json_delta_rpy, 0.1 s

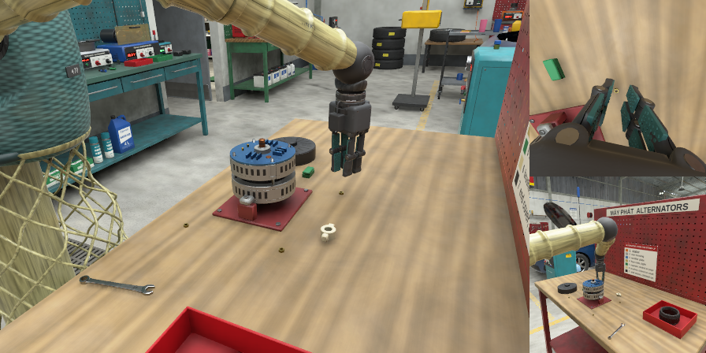R 908 -143 74, 0 0 -100, 64 -77 0, 24. Camera 802 -954 424, -10 90 -42, 100 9 -4

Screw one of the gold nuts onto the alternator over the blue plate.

{"arm": {"position": {"x": 0.4, "y": 0.5, "z": -1.8}}}
